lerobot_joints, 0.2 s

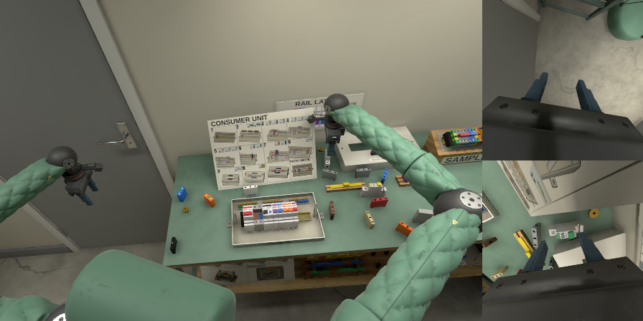R joints 89 44 -88 84 -91 91 125, 902 -302 113, 0 0 -100, 100 8 0, 61. L joints 98 93 -95 121 -89 93 -50, 543 587 132, 0 0 -100, -98 -22 0, 56. Torso joints 619. Camera 10 -181 992, 65 19 -73, 18 -98 -10
{"right_j1.pos": 89.4, "right_j2.pos": 44.2, "right_j3.pos": -88.0, "right_j4.pos": 83.6, "right_j5.pos": -90.6, "right_j6.pos": 91.2, "right_j7.pos": 124.8, "right_grip.pos": 55, "left_j1.pos": 98.5, "left_j2.pos": 93.3, "left_j3.pos": -94.9, "left_j4.pos": 121.1, "left_j5.pos": -88.9, "left_j6.pos": 93.2, "left_j7.pos": -49.5, "left_grip.pos": 51, "t1.pos": 618.8}

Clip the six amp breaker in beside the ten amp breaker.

{"right_j1.pos": 89.3, "right_j2.pos": 43.5, "right_j3.pos": -87.9, "right_j4.pos": 82.3, "right_j5.pos": -90.7, "right_j6.pos": 91.2, "right_j7.pos": 128.7, "right_grip.pos": 55, "left_j1.pos": 98.5, "left_j2.pos": 93.3, "left_j3.pos": -94.9, "left_j4.pos": 121.1, "left_j5.pos": -88.8, "left_j6.pos": 93.2, "left_j7.pos": -49.5, "left_grip.pos": 51, "t1.pos": 618.7}
